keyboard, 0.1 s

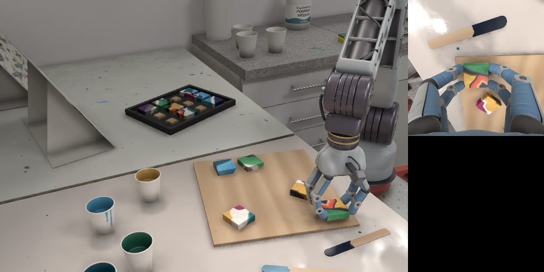R 251 550 706, 0 100 0, -99 0 -15, 44, tips 18 -30 147, 18 30 146, -18 30 147, -18 -30 146. Camera 1484, -2 47 88, 100 5 0

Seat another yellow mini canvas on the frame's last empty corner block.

> a11 r13 w14 e2 x15
